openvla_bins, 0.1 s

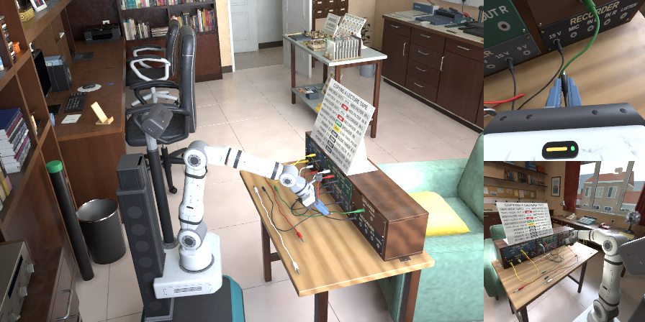R 340 204 1763, 70 66 29, -8 47 -88, 10. Camera 1862, -7 -88 -47

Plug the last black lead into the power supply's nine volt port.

137 127 140 128 114 121 0
